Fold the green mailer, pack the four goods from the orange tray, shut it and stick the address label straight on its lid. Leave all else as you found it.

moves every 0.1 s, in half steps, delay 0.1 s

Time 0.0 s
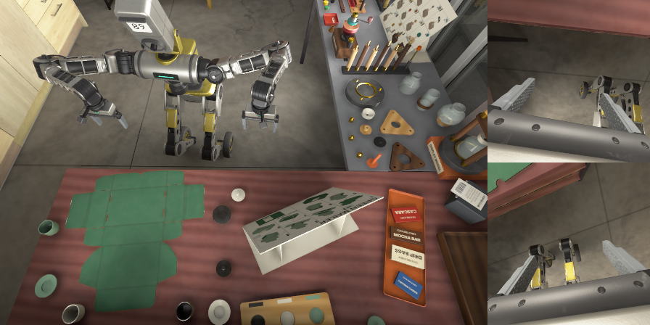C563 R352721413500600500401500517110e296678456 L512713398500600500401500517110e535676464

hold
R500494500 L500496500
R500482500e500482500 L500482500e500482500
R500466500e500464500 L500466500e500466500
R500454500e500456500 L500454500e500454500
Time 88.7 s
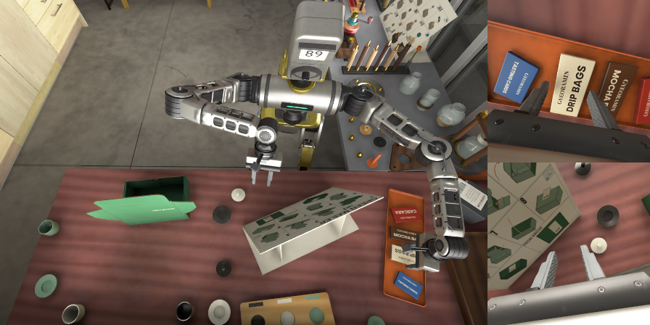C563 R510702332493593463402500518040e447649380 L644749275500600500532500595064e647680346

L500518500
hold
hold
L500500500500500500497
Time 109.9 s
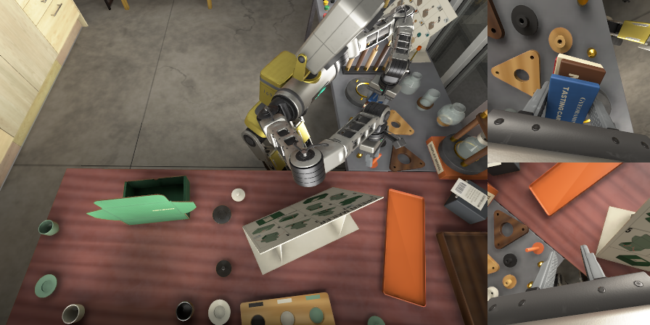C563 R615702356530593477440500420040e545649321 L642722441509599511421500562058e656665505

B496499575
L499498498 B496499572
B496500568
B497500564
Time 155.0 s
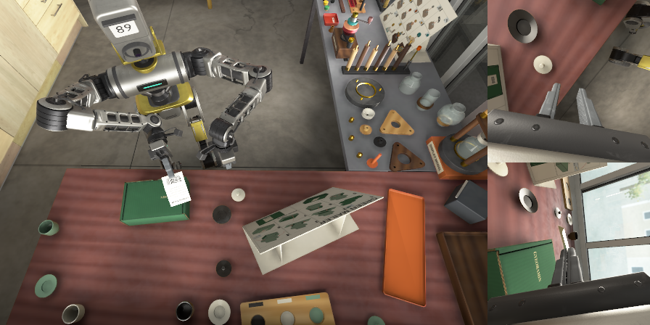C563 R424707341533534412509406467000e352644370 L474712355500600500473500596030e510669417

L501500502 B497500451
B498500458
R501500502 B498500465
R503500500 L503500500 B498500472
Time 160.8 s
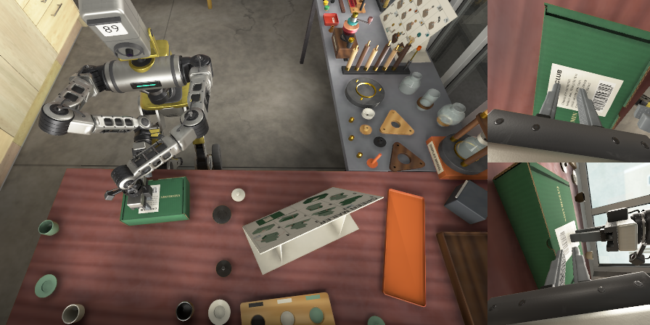C563 R399726352516534408503406466013e346658374 L401731327501600493491507599030e454676380

L495488569
L496510552
L498524520
L500530503e503506500
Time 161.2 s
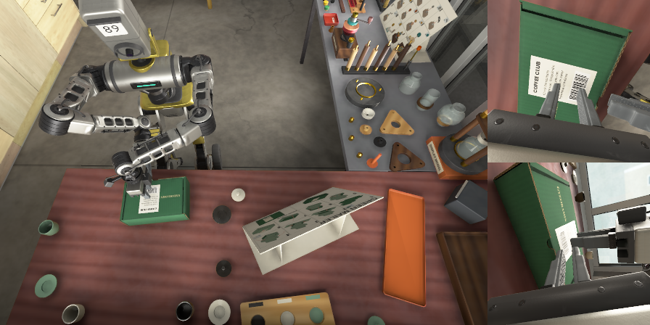C563 R399726353516534407503406466013e346658374 L401729337501600493491508599030e460675381

L500528500e500504500
L500516500e499510498
Le499510498
hold
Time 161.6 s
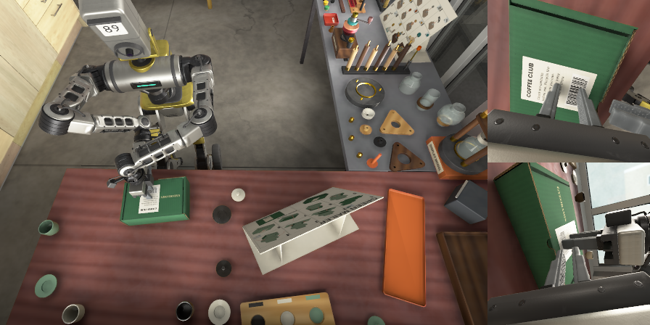C563 R399726353516534407503406466013e346658374 L401733337501600493491507599029e461676380

hold
R480488501506508501511 L503466500506500501500
R458476503511514501523 L513426503511498501510
R448468503514518501500 L542418510510490502500
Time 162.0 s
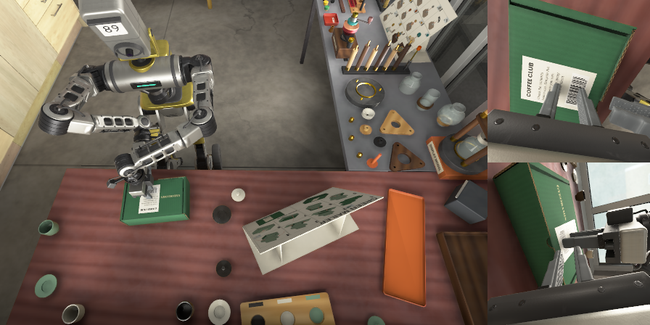C563 R397725353514536408502407464024e344657374 L401731337501600495491505599030e460675380

R448470503514518501511 L575442516506482501520e564470515
R450470502513518503500 L595462518503478500500e583474522
R450470502513518503512 L599472520502478499510e589484530
R448472503514518501500 L600476521500478500500e588490534
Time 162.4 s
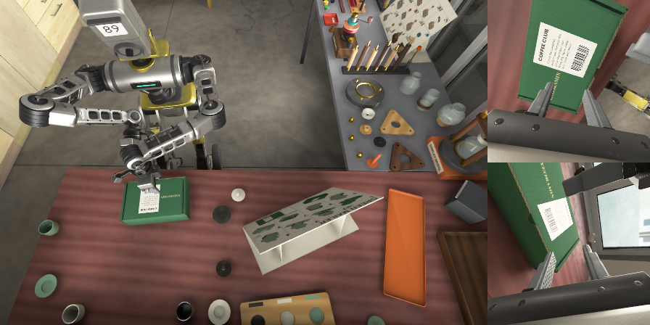C563 R384718353500546411497411454059e330649379 L418716341500600500477500597059e477668385

R448472503514518501511 L602478520500478500510e583494538
R448470503514516501500 L602478520502476499500e577494543
R454472504513516503500 L593480519502478499500e565494542
R471482503508510501500 L557486513500486500500
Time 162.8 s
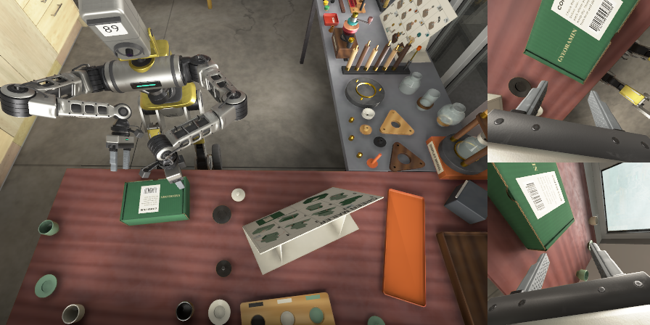C563 R373711354489556418492417445070e318644385 L440711345500600500461500592070e494667394

R492494499503504500500 L521496504
L502500499502500499500
hold
hold
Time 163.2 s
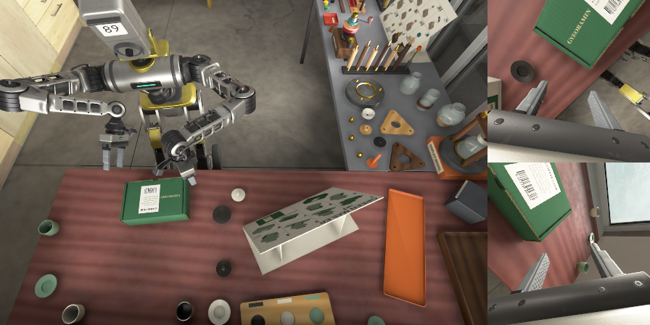C563 R371710354486558419490418443070e317644386 L445710346500600500457500590070e496667396

hold
hold
hold
hold
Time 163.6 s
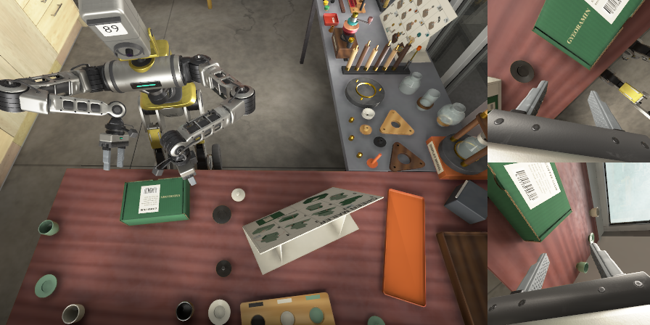C563 R371710354486557419490418443070e317644386 L445710346500600500457500590070e496667396

hold
hold
hold
hold
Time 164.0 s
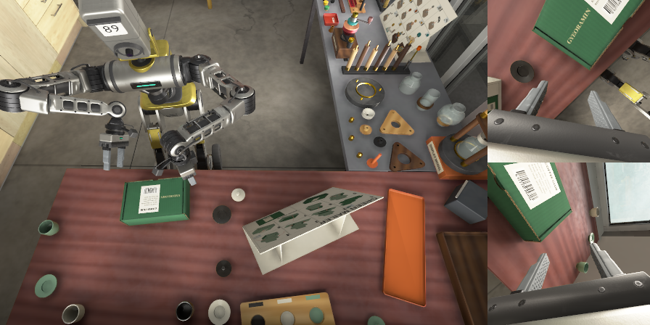C563 R371710354486557419490418443070e317644386 L445710346500600500457500590070e496667396

done
